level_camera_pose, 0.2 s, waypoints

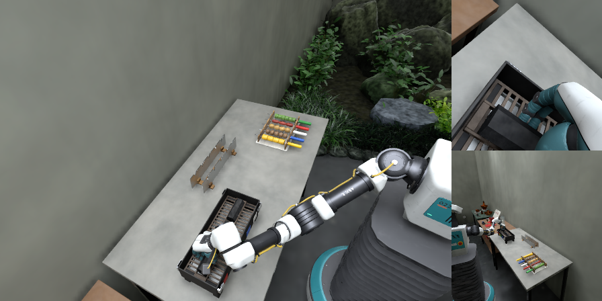R -123 911 387, 11 99 -5, -89 12 44, 32, tips 15 23 124, 23 70 125, 6 70 125, -10 43 56, -22 42 51. Base. Camera 1030, -4 69 72, 100 6 0
R469728347511599495411512544032t500500500i500500500m500500500r500500500l500500500 B500500500

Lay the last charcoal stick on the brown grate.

R469730347511599495411512544017t501517496i499492498m500492498
